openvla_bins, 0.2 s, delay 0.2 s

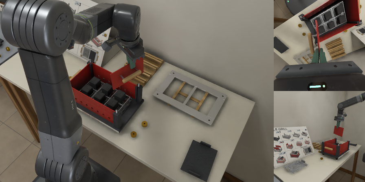R -20 -101 993, 3 56 83, -58 -66 48, 3. Base. Camera 984, 2 -63 -78

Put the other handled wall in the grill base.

127 142 126 128 116 108 0 128 128 128
